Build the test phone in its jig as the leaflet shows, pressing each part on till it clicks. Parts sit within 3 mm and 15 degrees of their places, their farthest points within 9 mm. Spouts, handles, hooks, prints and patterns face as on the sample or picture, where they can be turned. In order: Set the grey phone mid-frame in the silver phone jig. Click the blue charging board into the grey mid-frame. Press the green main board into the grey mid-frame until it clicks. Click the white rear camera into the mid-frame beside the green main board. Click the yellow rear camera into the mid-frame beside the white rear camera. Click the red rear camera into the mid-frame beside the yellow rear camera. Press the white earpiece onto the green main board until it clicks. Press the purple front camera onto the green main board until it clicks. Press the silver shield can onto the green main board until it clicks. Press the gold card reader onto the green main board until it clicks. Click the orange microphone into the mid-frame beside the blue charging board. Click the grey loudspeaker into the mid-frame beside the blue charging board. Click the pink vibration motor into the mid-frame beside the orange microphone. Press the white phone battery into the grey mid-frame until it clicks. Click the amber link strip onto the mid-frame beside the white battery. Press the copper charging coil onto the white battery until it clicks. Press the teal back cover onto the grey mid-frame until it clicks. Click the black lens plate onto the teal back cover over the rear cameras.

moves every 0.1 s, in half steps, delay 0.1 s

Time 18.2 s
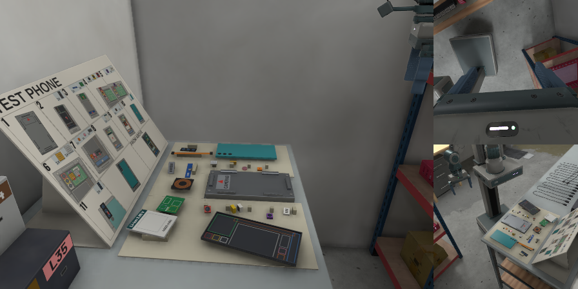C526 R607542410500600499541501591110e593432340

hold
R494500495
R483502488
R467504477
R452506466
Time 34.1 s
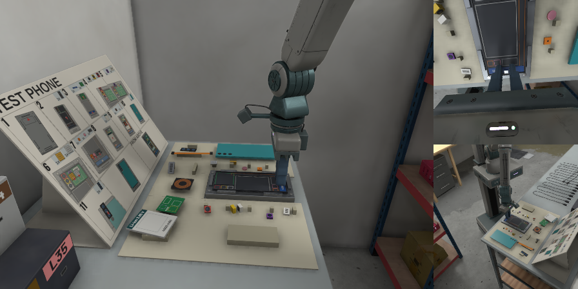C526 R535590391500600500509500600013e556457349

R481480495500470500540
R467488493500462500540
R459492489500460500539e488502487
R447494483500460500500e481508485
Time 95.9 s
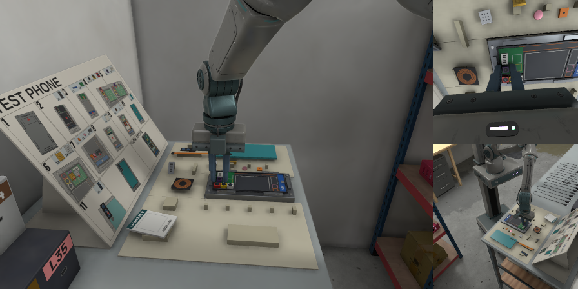C526 R501591394500600499599500490016e529482327

hold
R502488499
R500478503
R497472522500496500500
R492476549500494500515
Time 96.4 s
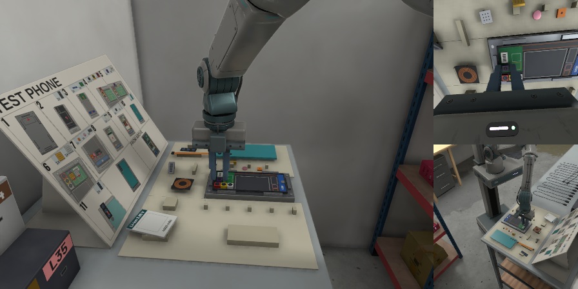C526 R501589394500600499600500490016e530481327

R489486581500490500500
R487496598500488500500e507548575
R489506588500488500500e506552568
R493512563500492500500
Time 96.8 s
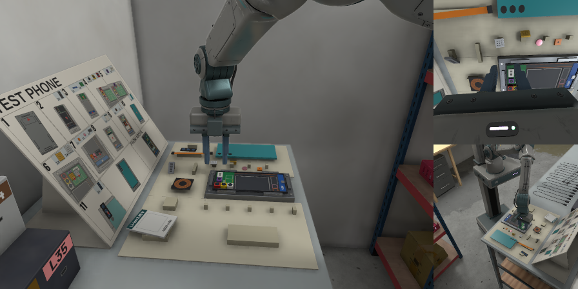C526 R499586407500600499600500496031e531486337

R496508531
R498504511
hold
hold
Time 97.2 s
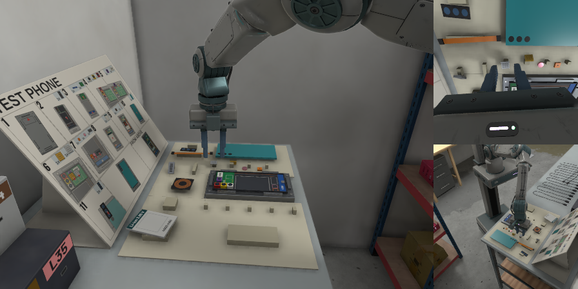C526 R498587416501600499600499500031e532492344

R500514500501498502496
R498526501
R500528500500498500500
R497518500
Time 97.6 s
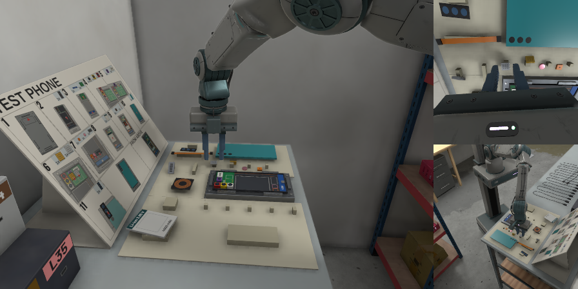C526 R498590416500600500600500500027e532493345

hold
hold
hold
R502500499500500500481
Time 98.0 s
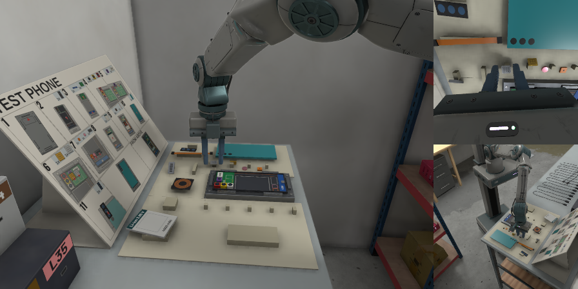C526 R497592416500600499600500501027e531494345

hold
R500500500
hold
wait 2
R500484500
